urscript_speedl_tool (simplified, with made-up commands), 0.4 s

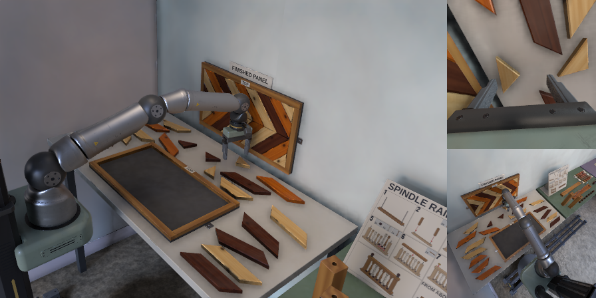R 104 837 1466, 0 100 0, -89 0 -46, 89. Base. Camera 888, 3 49 87, 100 -6 0

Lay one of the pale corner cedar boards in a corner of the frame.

speedl(in_tool([-0.006, -0.017, 0.011, 0.00, 0.00, 0.00]), a=5)
rq_move(49)
set_base([0.000, 0.000, 0.000])
